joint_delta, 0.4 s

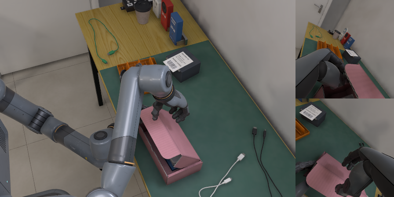R joints 77 27 -45 83 60 -101 50, 629 3 976, -29 -4 -96, 95 15 -29, 51, tips 16 13 124, 27 80 125, 6 81 125, -16 81 121. L joints 23 6 -45 96 -54 -97 153, 603 82 881, 94 -1 -34, -1 -100 0, 0, tips 17 -39 124, 24 -55 125, 6 -54 124, -13 -52 121. Torso joints 520. Base. Camera 402 -571 1861, 17 58 -79, 96 -28 0

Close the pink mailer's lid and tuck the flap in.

R480504496519492506506499t500500500i500500500m500500500r500500500 L500500500498502501499500t503475489i499516493m500507497r500503499 B500500500
